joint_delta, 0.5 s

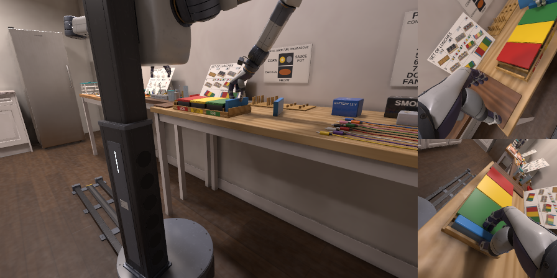R joints -63 136 24 120 147 -9 -72, 405 -166 941, -1 1 -100, 19 98 1, 30, tips 15 25 125, 24 71 126, 6 69 125, -10 41 64, -21 39 59. L joints 57 98 -65 120 104 -46 -23, 418 380 1063, 0 0 -100, -77 64 0, 88, tips 15 5 125, 21 -98 125, 4 -98 125, -12 -99 121, -28 -99 105. Torso joints 783. Base. Camera -542 -670 1069, 77 56 -30, 58 -82 -4

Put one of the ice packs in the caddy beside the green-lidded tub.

R529490480494490485503499t500500500i500499500m501500500r500500502l501500499 L500500500501499500501499t500500500i500500500r500500500l500500500 B500500500
